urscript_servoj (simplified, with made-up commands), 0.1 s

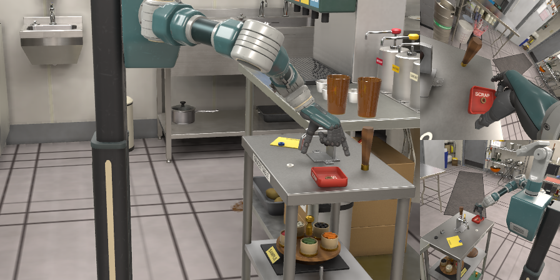R joints 86 52 -116 119 -149 72 -74, 505 -183 79, 4 -1 -100, 94 -34 4, 71, tips 16 -12 123, 18 105 124, 6 44 77, -10 40 66, -21 39 60. Torso joints 782. Base. Camera 115 -1923 652, 4 95 -30, 100 -4 1
servoj([1.5031, 0.9159, -2.0317, 2.0801, -2.6065, 1.2587, -1.2845])
rq_move(67)
set_thumb([0.016, -0.012, 0.123])
set_index([0.018, 0.105, 0.124])
set_middle([0.006, 0.044, 0.077])
set_ring([-0.010, 0.040, 0.066])
set_little([-0.021, 0.039, 0.060])
set_torso([0.782])
set_base([0.000, 0.000, 0.0000])

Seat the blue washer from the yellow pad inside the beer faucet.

servoj([1.5026, 0.9144, -2.0312, 2.0834, -2.6070, 1.2625, -1.2818])
rq_move(70)
set_thumb([0.015, -0.008, 0.124])
set_index([0.015, 0.101, 0.124])
set_middle([0.006, 0.044, 0.074])
set_ring([-0.010, 0.040, 0.065])
set_base([0.000, 0.000, -0.0003])
